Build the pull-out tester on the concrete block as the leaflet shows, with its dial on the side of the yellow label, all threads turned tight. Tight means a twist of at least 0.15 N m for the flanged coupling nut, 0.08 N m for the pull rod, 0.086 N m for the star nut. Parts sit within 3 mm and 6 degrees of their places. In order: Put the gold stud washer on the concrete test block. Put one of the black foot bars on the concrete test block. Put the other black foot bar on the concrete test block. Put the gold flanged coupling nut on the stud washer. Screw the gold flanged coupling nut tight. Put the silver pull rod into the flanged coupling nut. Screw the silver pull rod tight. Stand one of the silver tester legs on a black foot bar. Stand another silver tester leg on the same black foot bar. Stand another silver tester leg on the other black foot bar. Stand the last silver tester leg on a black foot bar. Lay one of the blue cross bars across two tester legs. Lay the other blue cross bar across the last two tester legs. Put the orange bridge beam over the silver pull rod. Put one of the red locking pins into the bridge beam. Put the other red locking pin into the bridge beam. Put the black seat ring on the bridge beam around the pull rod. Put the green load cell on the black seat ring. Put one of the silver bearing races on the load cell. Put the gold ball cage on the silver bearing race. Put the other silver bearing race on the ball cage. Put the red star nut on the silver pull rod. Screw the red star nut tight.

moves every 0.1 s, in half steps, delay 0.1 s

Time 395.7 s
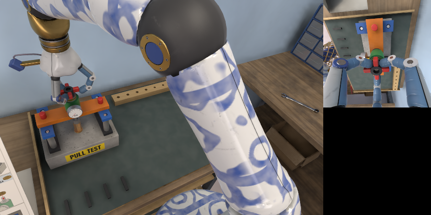C546 R450608358500600500516500599029t500481631i515505632m472517634e510529305

R503498499500538500500
R504498497500538500500i486501493m513492493
R502498497500538500500
R501498498500536500500
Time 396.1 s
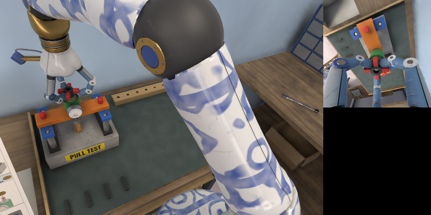C546 R450608358500600500543500590029t500481631i515505632m472517634e509530304

R501498498500526500500m512492494
R501498498500516500500
R501498498500512500500
R502498497500512500500i486502493
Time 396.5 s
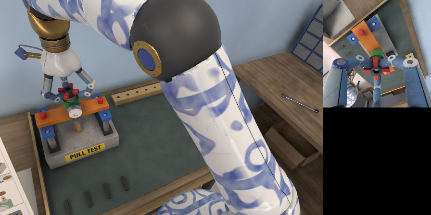C546 R450608358500600500556500583029t500481631i515505632m472517634e509530304

R501498498500496500500
Rm512491493
hold
hold
